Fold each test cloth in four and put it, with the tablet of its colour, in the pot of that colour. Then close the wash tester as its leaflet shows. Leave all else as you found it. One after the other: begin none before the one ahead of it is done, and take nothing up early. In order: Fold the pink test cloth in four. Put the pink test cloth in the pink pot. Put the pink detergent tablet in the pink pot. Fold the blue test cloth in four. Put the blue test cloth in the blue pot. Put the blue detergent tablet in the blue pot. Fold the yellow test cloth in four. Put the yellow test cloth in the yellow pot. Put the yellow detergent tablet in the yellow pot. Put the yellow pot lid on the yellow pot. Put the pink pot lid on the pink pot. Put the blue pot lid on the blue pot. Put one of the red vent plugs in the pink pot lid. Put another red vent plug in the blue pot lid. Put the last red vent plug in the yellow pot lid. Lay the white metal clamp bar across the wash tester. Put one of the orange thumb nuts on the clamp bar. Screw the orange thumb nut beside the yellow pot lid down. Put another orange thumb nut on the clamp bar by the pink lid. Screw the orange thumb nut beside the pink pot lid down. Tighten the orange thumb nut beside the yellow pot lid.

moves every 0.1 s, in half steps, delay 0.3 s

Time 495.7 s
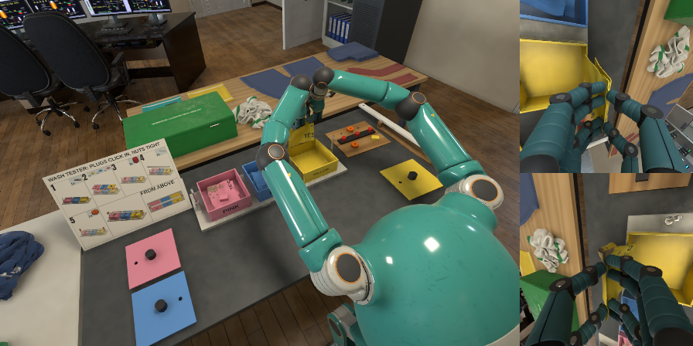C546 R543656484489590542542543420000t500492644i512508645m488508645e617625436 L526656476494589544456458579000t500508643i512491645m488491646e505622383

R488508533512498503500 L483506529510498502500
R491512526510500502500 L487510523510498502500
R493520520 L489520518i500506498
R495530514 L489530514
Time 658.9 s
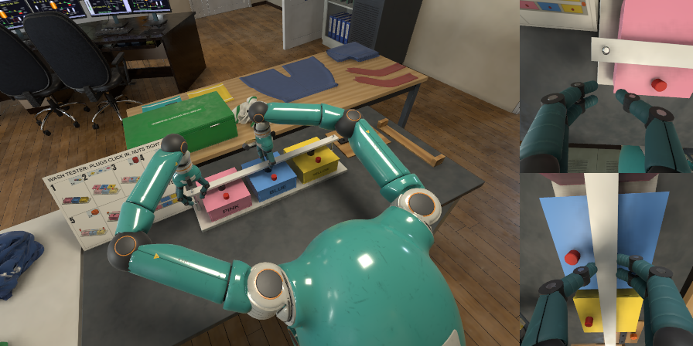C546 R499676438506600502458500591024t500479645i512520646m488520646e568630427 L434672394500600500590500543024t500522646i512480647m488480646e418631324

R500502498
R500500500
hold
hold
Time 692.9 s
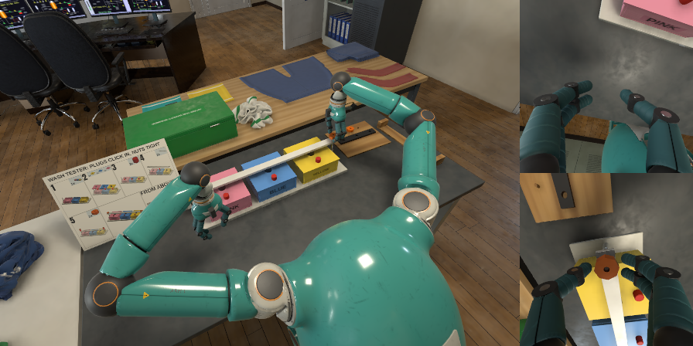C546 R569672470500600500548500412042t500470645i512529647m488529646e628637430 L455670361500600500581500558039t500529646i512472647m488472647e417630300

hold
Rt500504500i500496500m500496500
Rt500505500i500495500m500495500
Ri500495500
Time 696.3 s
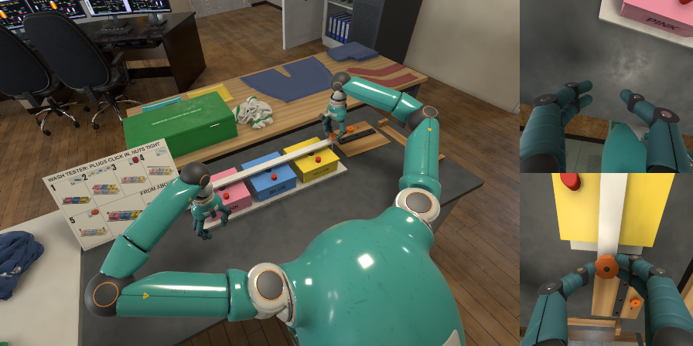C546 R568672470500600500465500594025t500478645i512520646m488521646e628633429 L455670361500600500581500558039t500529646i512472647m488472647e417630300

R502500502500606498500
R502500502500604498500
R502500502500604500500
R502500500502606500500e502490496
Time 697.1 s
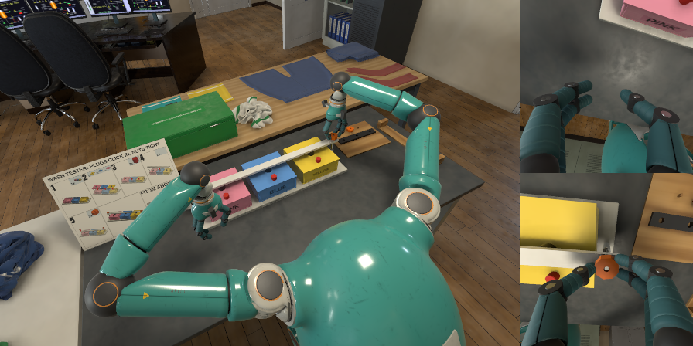C546 R568672470500600500594500535025t500478645i512520646m488521646e628630428 L455670361500600500581500558039t500529646i512472647m488472647e417630300

R502500500500504500500
hold
hold
Rt500511497i500492498m500492498
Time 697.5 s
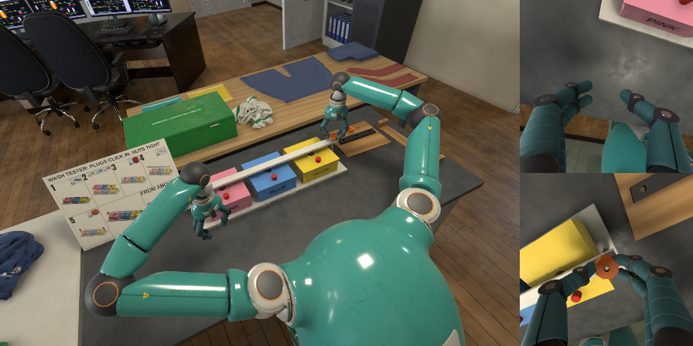C546 R568672470500600500600500499025t500478645i512520646m488521646e628630428 L455670361500600500581500558039t500529646i512472647m488472647e417630300

Rt500501500i500499500m500499500
Rt500499500i500501500m500501500
Rt500498500i500503500m500503500
Rt500497500i500504500m500504500
Rt500495500i500508500m500507500
Rt500494499m500505500
Rt500497500
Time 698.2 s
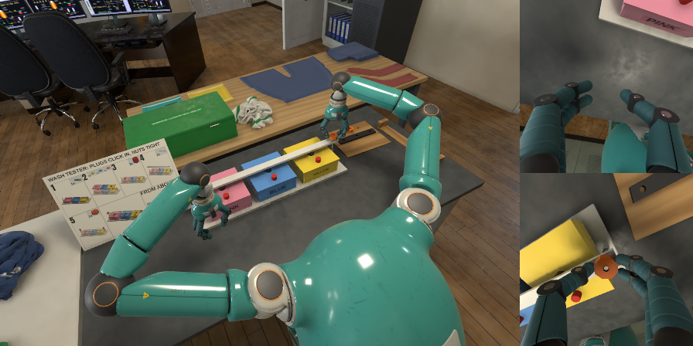C546 R569672470500600500600500499031t500475646i512522647m488523646e628630428 L455670361500600500581500558039t500529646i512472647m488472647e417630300

hold
hold
R500500500500476500500
R500500500500436500500
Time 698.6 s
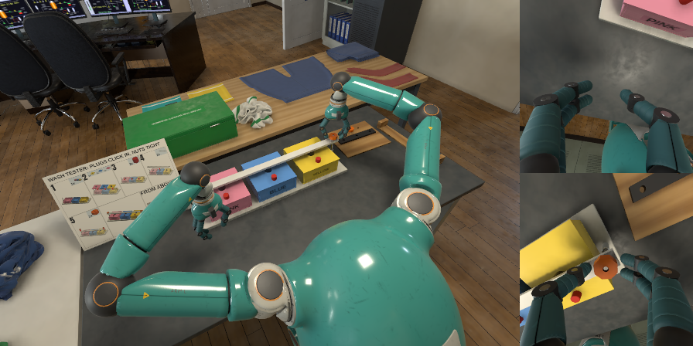C546 R569672470500600500600500499042t500469646i512529647m488528646e628630428 L455670361500600500581500558039t500529646i512472647m488472647e417630300

R500500500500406500500e500500500
R498500500500396502500
R498500500498396502500
R500500500498396500500
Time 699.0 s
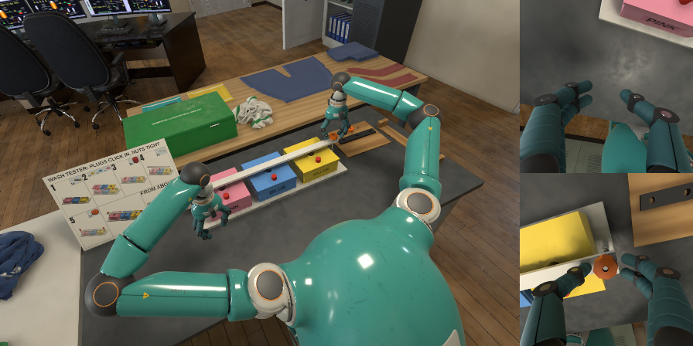C546 R569673470500600500592500540042t500470646i512529647m488528646e628631428 L455670361500600500581500558039t500529646i512472647m488472647e417630300

R500500500500396500500
R500500500500396500500e500500500
R502500500500396500500
R500500500500396502500
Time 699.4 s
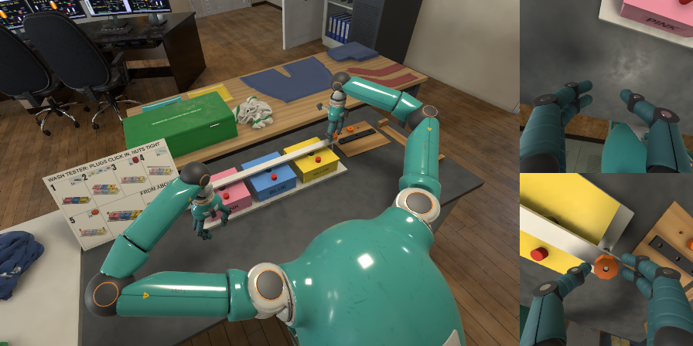C546 R568672470500600500537500593042t500470646i512529647m488528646e628632429 L455670362500600500581500558039t500529646i512472647m488472647e417630300

R500500500500396500500
R500500500500396500500e498502502
R500500500498396500500
R500500500498396502500
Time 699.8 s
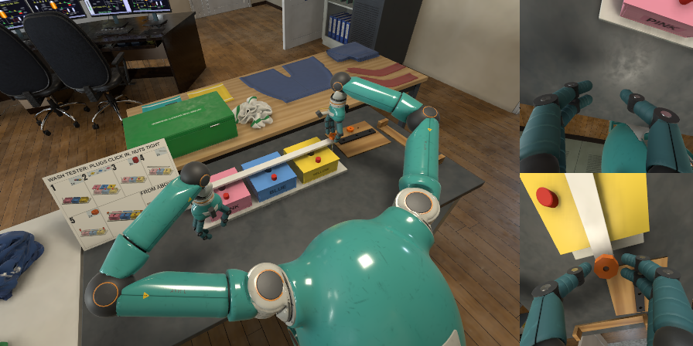C546 R569672470500600500460500592042t500470646i512529647m488528646e628633429 L455670361500600500581500558039t500529646i512472647m488472647e417630300

R500500500500396502500
R500500500500396500500e500500500
R500500500500396500500
R500500500500396500500
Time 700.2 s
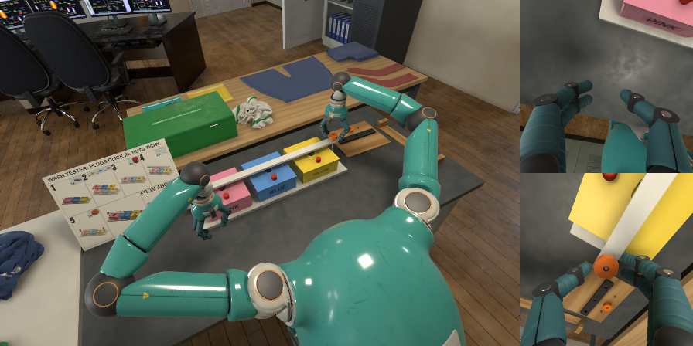C546 R569672470499600500407500537042t500470646i512529647m488528646e628635429 L455670361500600500581500558039t500529646i512472647m488472647e417630300

R500502500500396500500
R500500500500396500500e498502502
R500500500500396500500
R500498500500396500500
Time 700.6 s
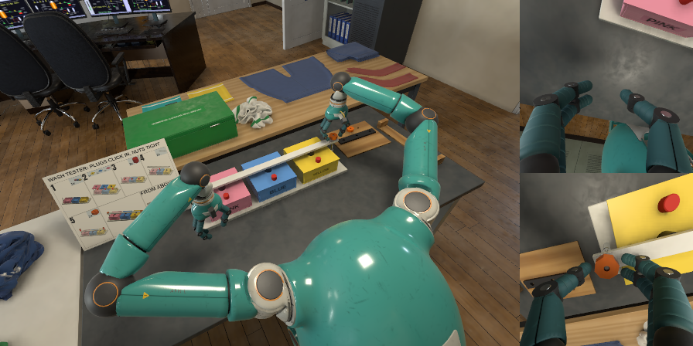C546 R569673470500600500408500461042t500470646i512529647m488528646e628636430 L455670361500600500581500558039t500529646i512472647m488472647e417630300

R500500500498396500500
R500500500498396500500e498498500
R500502500500396502500
R500500500500396502500
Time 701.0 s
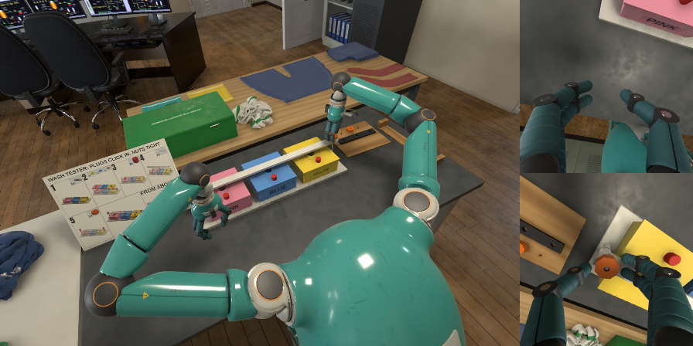C546 R569672470500600500463500407042t500470646i512529647m488528646e628637430 L455670361500600500581500558039t500529646i512472647m488472647e417630300

R500500500500396500500
R498500500500396500500
R498500500500418500500
R500500500500460500500
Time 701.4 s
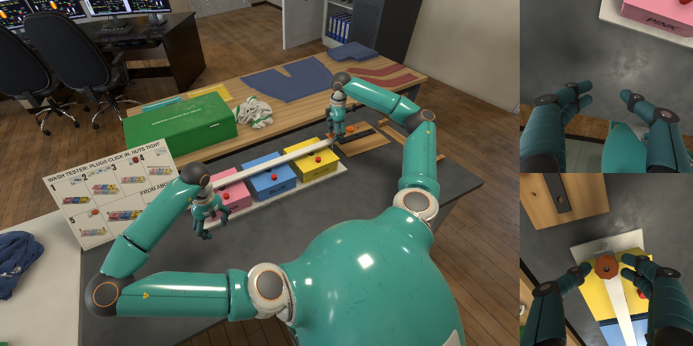C546 R569673470500600500539500408042t500470646i512529647m488528646e628637430 L455670361500600500581500558039t500529646i512472647m488472647e417630300

hold
hold
Rt500506500i500495500m500495500
hold
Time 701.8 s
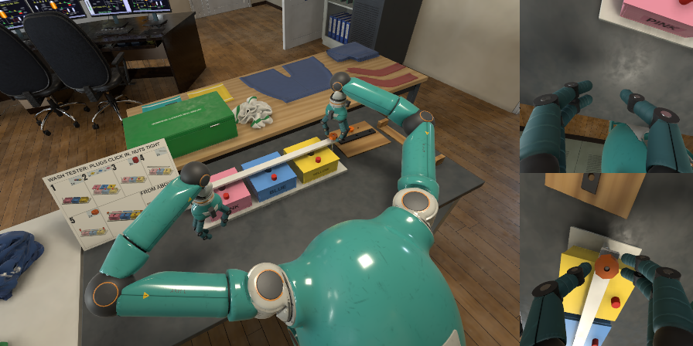C546 R569673470500600500570500429042t500470646i512529647m488528646e627638431 L455670361500600500581500558039t500529646i512472647m488472647e417630300

Rt500506500i500495500
Rt500506500i500495500m500495500
Rt500506500i500495500
Rt500500499i500495500m500495500
Rt500505498i500497499m500497499
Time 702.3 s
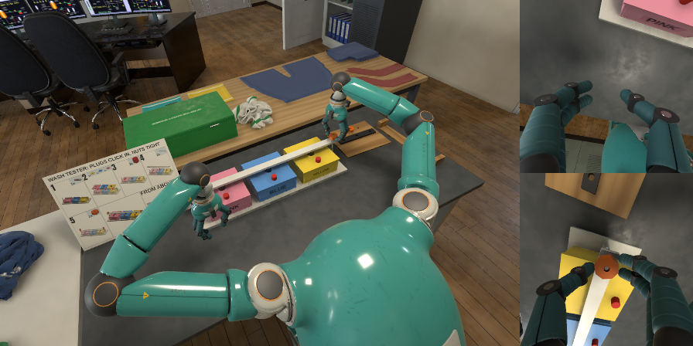C546 R569673470500600500570500429031t500476646i512524647m488524646e627638431 L455670361500600500581500558039t500529646i512472647m488472647e417630300

Rt500514495i500492497m500491497
Rt500522492i500487495m500486495
Rt500524491i500485495m500485495
R502500498500524500500i500485495m500484495e502494498
R502500498500566500500t500522491
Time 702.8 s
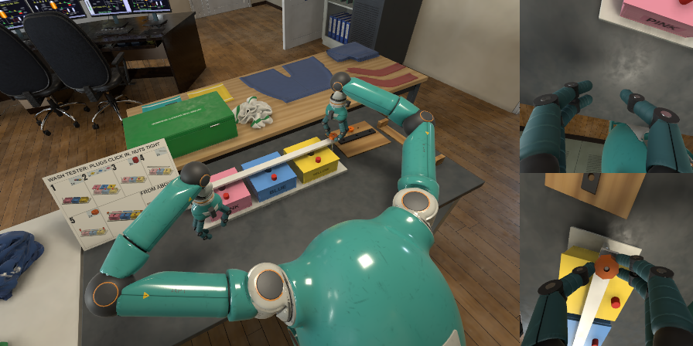C546 R568673470500600500570500429026t500478645i512521646m488521646e627638431 L455670362500600500581500558039t500529646i512472647m488472647e417630300

R502500498500594500500
R500500498500604500500e500490498
R500500498500606500500
R500500498500606498500
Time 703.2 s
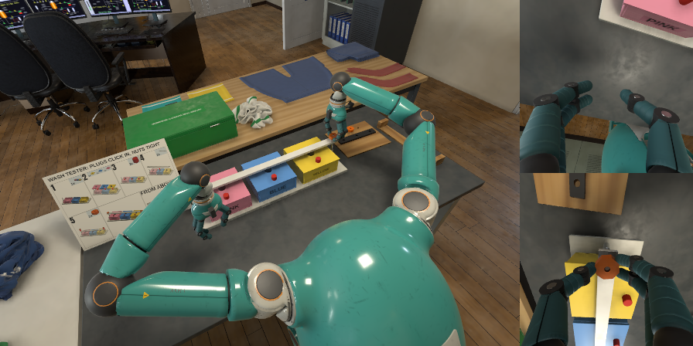C546 R569673470500600500536500407025t500479645i512521646m488521646e628638430 L455670362500600500581500558039t500529646i512472647m488472647e417630300

R500500498500604498500
R500500498500604500500e500490498
R500500498500604500500
R498500500500604500500
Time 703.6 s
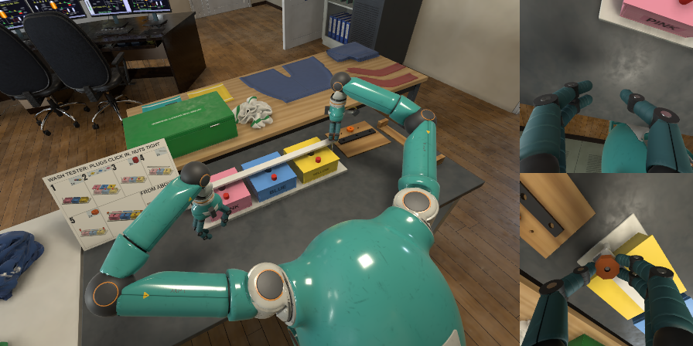C546 R569673470500600500459500409025t500479645i512521646m488521646e628637430 L455670362500600500581500558039t500529646i512472647m488472647e417630300

R498500500500604498500
R498500500502604498500
R498500500502604500500e502488496
R498500502500604500500
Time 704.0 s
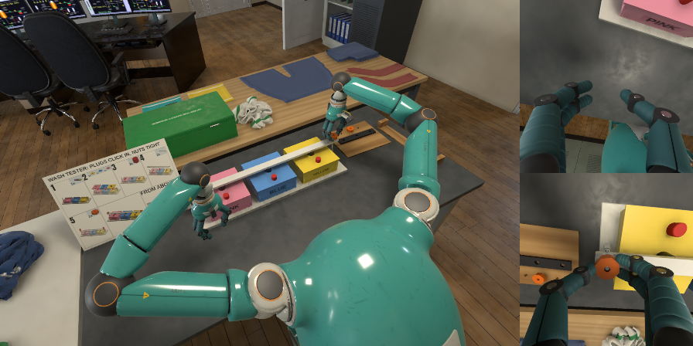C546 R569673470500600500406500465025t500479645i512521646m488521646e628636430 L455670361500600500581500558039t500529646i512472647m488472647e417630300

R498500502500606500500
R498500502500606500500
R500500502502604500500
R500500502500604498500e498490498
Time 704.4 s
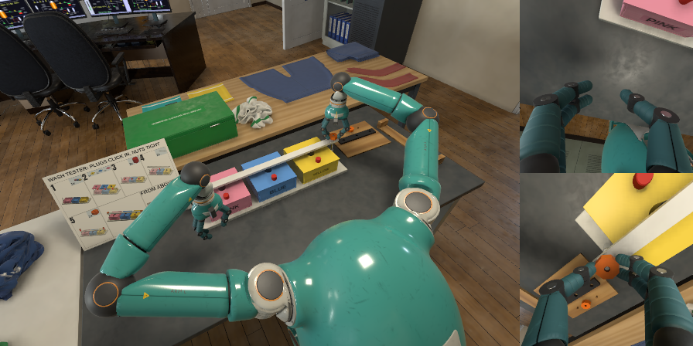C546 R569673470500600500409500541025t500479645i512521646m488521646e628634429 L455670361500600500581500558039t500529646i512472647m488472647e417630300

R500500502500606498500
R500500504500604500500
R500500504502604500500
R502500502502606498500
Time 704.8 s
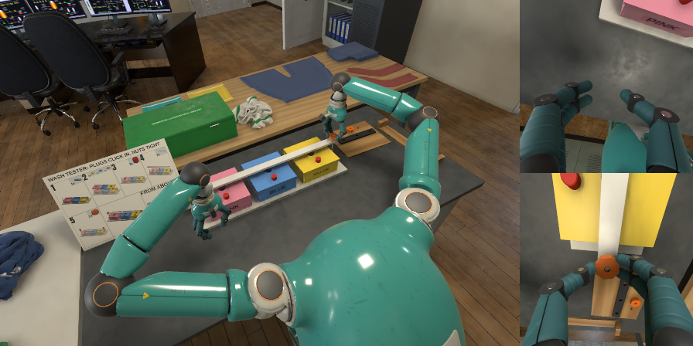C546 R569673469500600500465500594025t500479645i512521646m488521646e628633429 L455670361500600500581500558039t500529646i512472647m488472647e417630300

R502500502500606498500e500490496
R502500502500604500500
R502500502500604500500
R502500502500604500500
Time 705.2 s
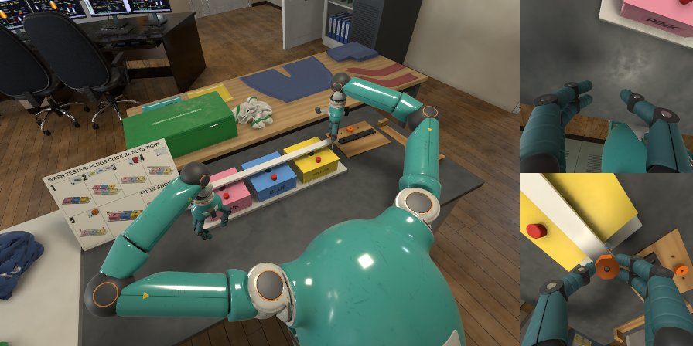C546 R568673470500600500541500591025t500479645i512521646m488521646e628632428 L455670361500600500581500558039t500529646i512472647m488472647e417630300

R502500502500604500500
R502500502500604500500e502490496
R504500500500582498500
R504500500500540498500
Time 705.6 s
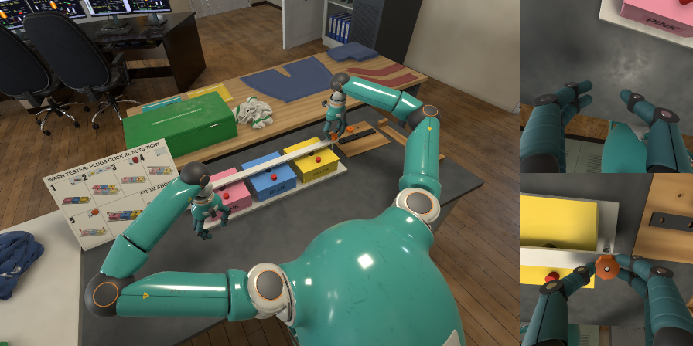C546 R568673470500600500594500535025t500479645i512521646m488521646e628631428 L455670361500600500581500558039t500529646i512472647m488472647e417630300

R502500500500510500500
hold
hold
Rt500511496i500492497m500492497
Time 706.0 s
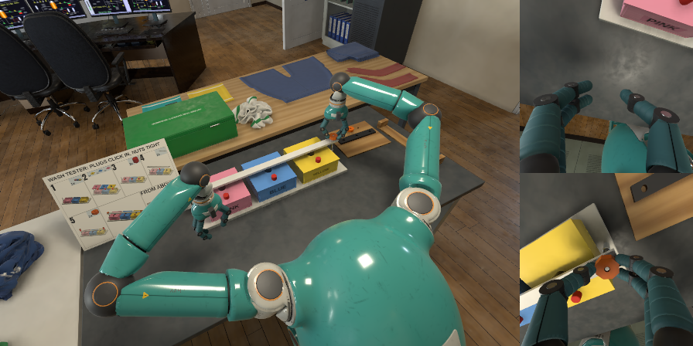C546 R568673470500600500600500499025t500479645i512521646m488521646e628630428 L455670361500600500581500558039t500529646i512472647m488472647e417629300

Rt500501500i500499500m500499500
Rt500499500i500501500m500501500
R502500500t500498500i500503500m500503500
Rt500497500i500504500m500504500
Rt500494499i500507500m500507500
Rt500494499m500505500
Rt500496500
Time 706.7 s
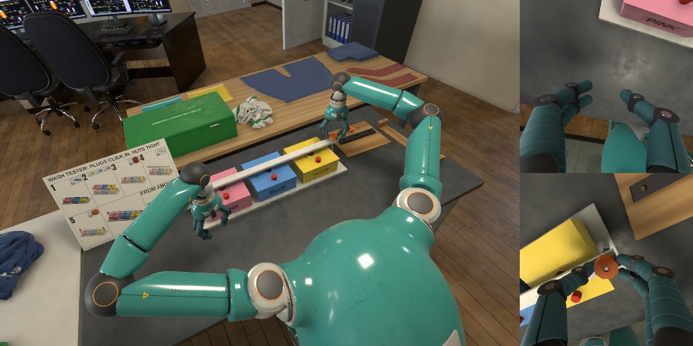C546 R569673470500600500600500499032t500475646i512523646m488524646e628630428 L455670361500600500581500558039t500529646i512472647m488472647e417629300

Rt500499500
hold
R500500500500478500500
R500500500500436500500
R500500500500406500500
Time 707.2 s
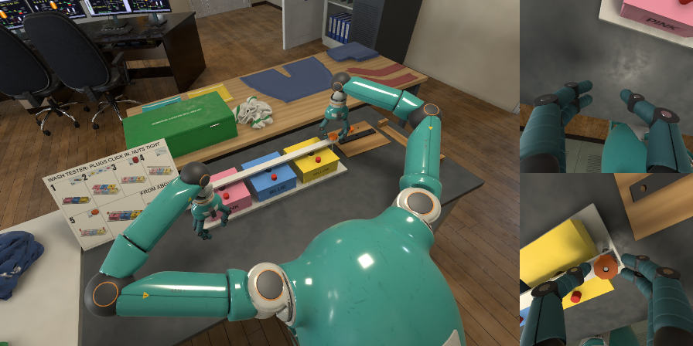C546 R569673470500600500600500499043t500469645i512529646m488529647e628630428 L455670361500600500581500558039t500529646i512472647m488472647e417629300

R500500500500396500500e500502500
R500500500500396500500
R500498500500396502500
R500500500498396502500
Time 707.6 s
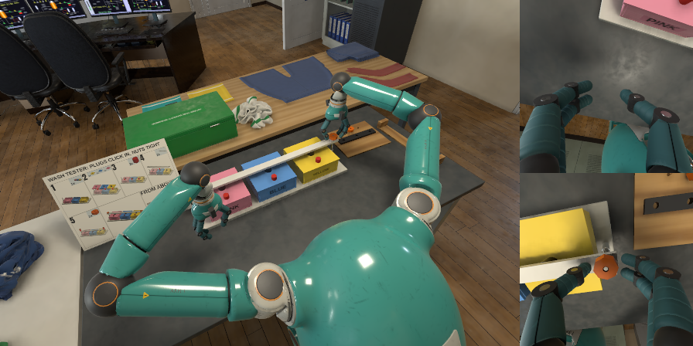C546 R569673470500600500588500548042t500469645i512529646m488529647e628631428 L455670361500600500581500558039t500529646i512472647m488472647e417630300

R500500500500396500500e500500500
R500500500500396500500
R500500500500396500500
R500502500500396500500
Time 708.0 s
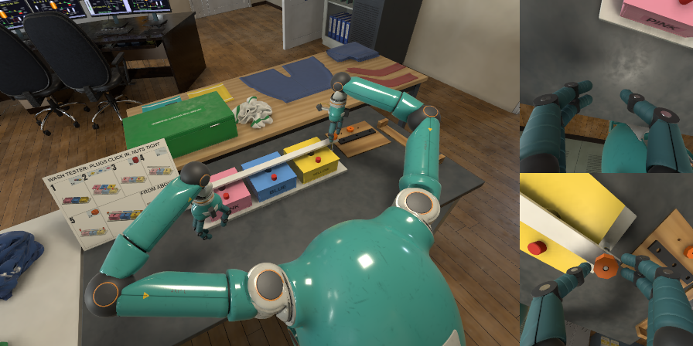C546 R569673470500600500528500596042t500469645i512529646m488529647e628632428 L455670361500600500581500558039t500529646i512472647m488472647e417630300

R500500500500396500500
R500500500498396500500e498504502
R500500500498396500500
R500500500500396502500
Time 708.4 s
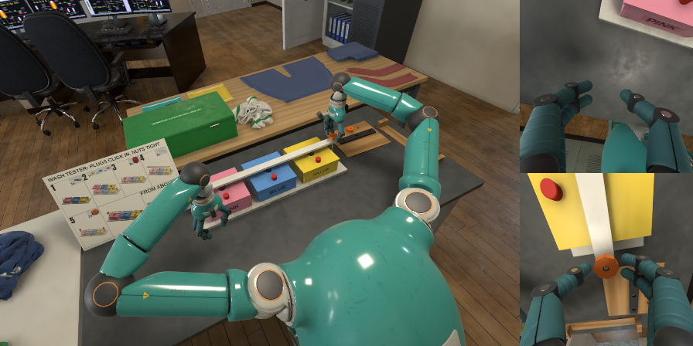C546 R569673470500600500452500588042t500469645i512529646m488529647e628634429 L455670361500600500581500558039t500529646i512472647m488472647e417630300

R500500500500396502500e500504502
R500500500500396500500
R500500500500396500500
R500500500500396500500e498502502
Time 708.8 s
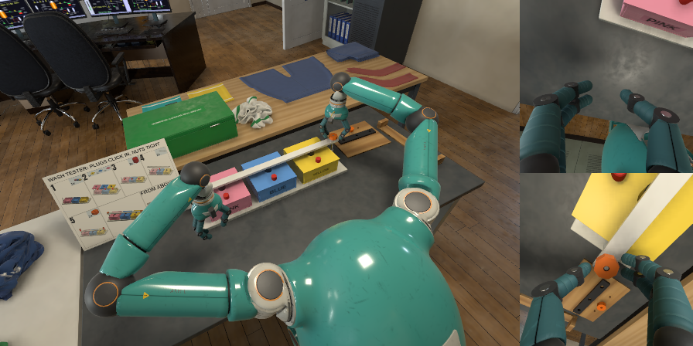C546 R569673470500600500404500528042t500469645i512529646m488529647e628635429 L455670361500600500581500558039t500529646i512472647m488472647e417630300

R500500500500396500500
R498500500500396500500
R500502500498396500500e496500502
R500500500498396500500
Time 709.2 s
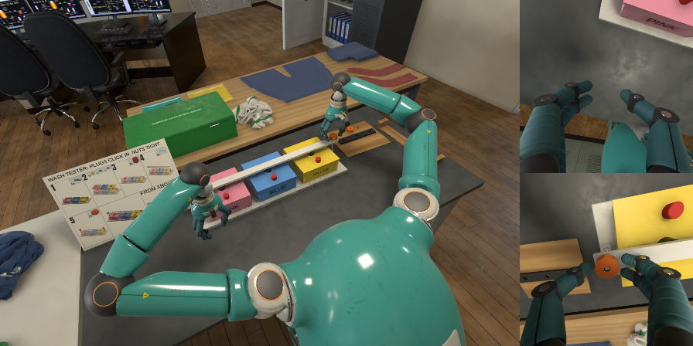C546 R569673470500600500412500452042t500469645i512529646m488529647e628636430 L455670361500600500581500558039t500529646i512472647m488472647e417630300

R500498500500396502500
R500500500500396502500
R500500500500396500500
R500500500500396500500e500500500
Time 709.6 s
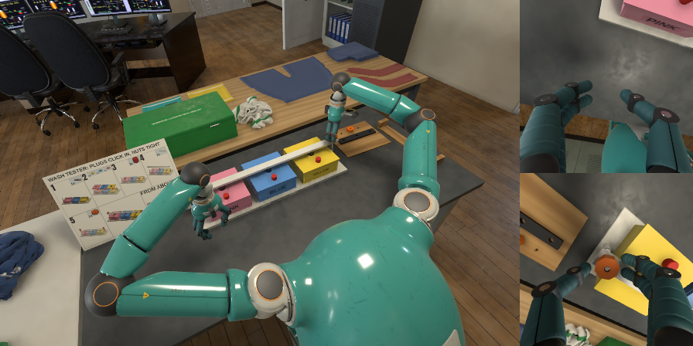C546 R569673470500600500472500404042t500469645i512529646m488529647e628637430 L455670361500600500581500558039t500529646i512472647m488472647e417630300

R500500500500394500500
R500500500500418500500
R500502500500460500500
R500500500
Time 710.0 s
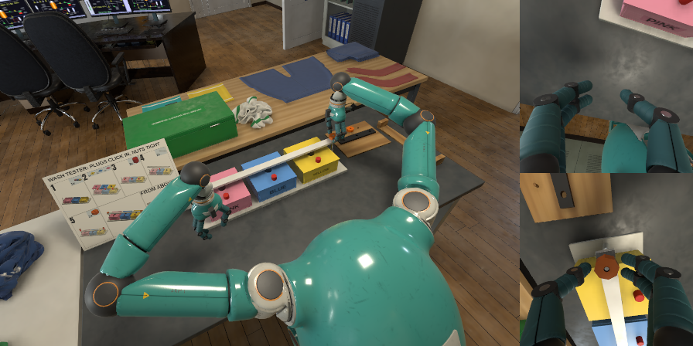C546 R569673470500600500548500412042t500469645i512529646m488529647e628637430 L455670362500600500581500558039t500529646i512472647m488472647e417630300

hold
Rt500505500i500495500m500495500
hold
Rt500505500m500495500
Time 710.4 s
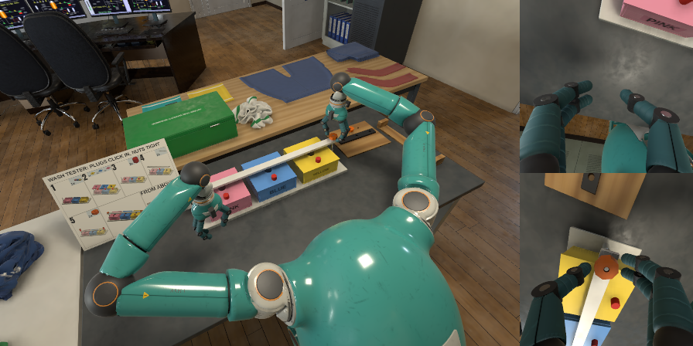C546 R569673470500600500570500429042t500469645i512529646m488529647e628638430 L455670361500600500581500558039t500529646i512472647m488472647e417630300

Rt500505500i500495500m500495500
Rt500505500m500495500
Rt500499500i500495500m500495500
Rt500499500i500495500m500501500
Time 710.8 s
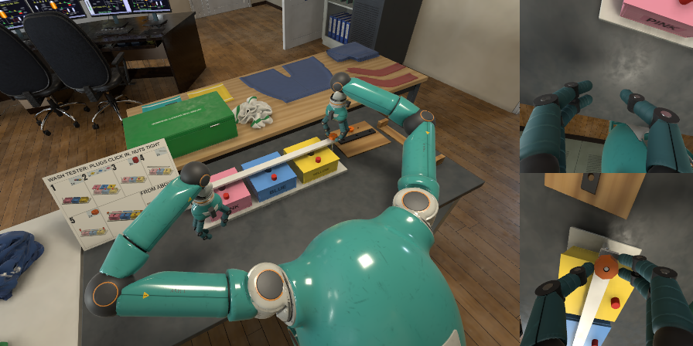C546 R569673470500600500570500429031t500475645i512524646m488523647e628638430 L455670361500600500581500558039t500529646i512472647m488472647e417630300

Rt500506498i500498499m500497499
Rt500515495i500493497m500491497
Rt500518494i500490496m500487496
R500500500500524500500t500516495
R500500500500566500500
R500500500500594500500e502490496
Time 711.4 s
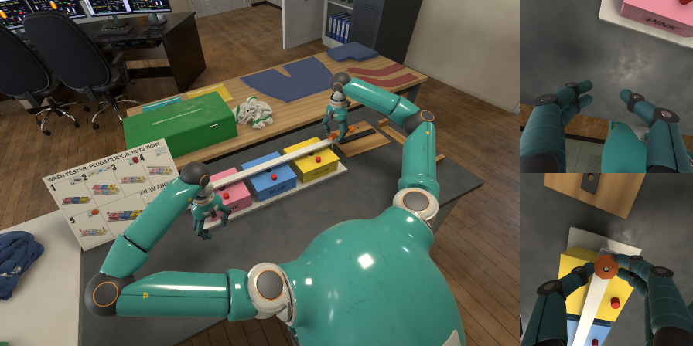C546 R569673470500600500570500429027t500477645i512521646m488521646e628638430 L455670362500600500581500558039t500529646i512472647m488472647e417630300

R500500498500602500500
R500500498500604500500
R500500500500604498500
R500500500500604498500
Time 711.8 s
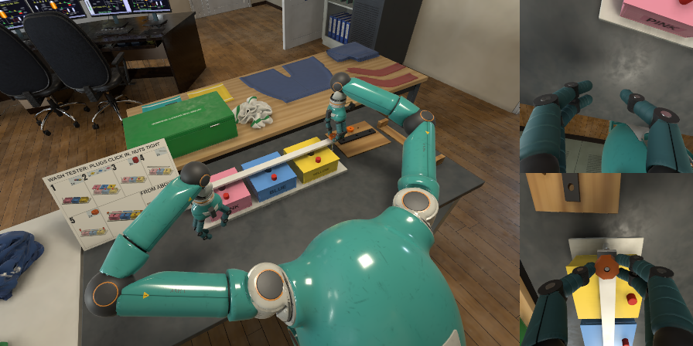C546 R569673470500600500526500403026t500478645i512520646m488521646e628637430 L455670361500600500581500558039t500529646i512472647m488472647e417630300

R500500500502606500500e502492498
R500500500502604500500
R500500500500604500500
R498500500500604500500
